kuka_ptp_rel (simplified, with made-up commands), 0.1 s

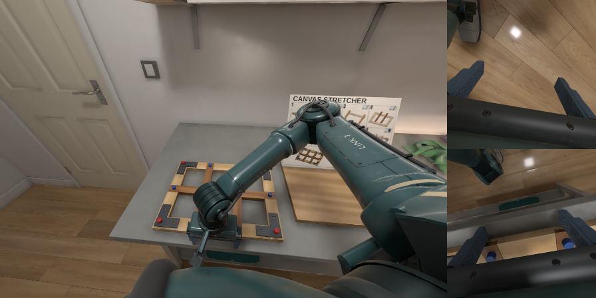R joints 88 26 -114 127 -107 72 -50, 286 -68 851, 0 0 -100, 43 90 0, 110. L joints -15 31 -54 41 -146 8 -154, 21 369 402, 1 -1 -100, -1 100 -1, 110. Torso joints 403. Base. Head -20 39. Camera 110 -29 1341, 73 -27 -63, -34 -94 0

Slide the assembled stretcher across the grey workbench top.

R: PTP_REL {A1 0.13, A2 0.43, A3 0.03, A4 -0.67, A5 0.37, A6 -0.22, A7 -1.16}
L: PTP_REL {A1 0.02, A2 0.00, A3 -0.05, A4 -0.02, A5 0.05, A6 -0.03, A7 -0.01}
